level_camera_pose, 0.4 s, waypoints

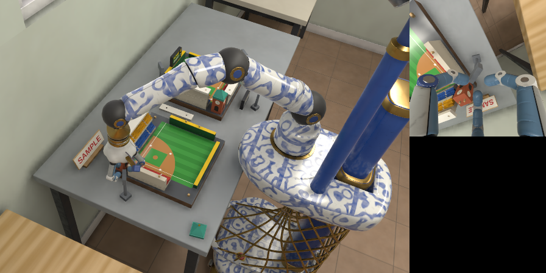R -145 967 693, 1 100 1, -99 1 -13, 29, tips 0 -25 132, 19 11 132, -18 11 132. Base. Camera 1934, 9 74 66, 99 -12 0
R464742423501600501401501487029t500500500i500500500m500500500 B500500500

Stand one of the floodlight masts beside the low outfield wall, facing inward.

R464742423500600500401500486026t500501500i500500499 B500500499
